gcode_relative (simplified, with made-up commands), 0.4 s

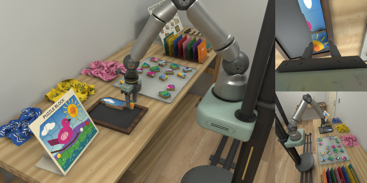R 463 208 854, 0 0 -100, -9 -100 0, 45. Base. Camera -132 1209 1651, 41 -74 -53, -87 -49 1

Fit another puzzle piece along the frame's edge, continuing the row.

G91 G1 X-0.7 Y-1.0 Z-4.6 A0.0 B0.0 C0.0 S41.6
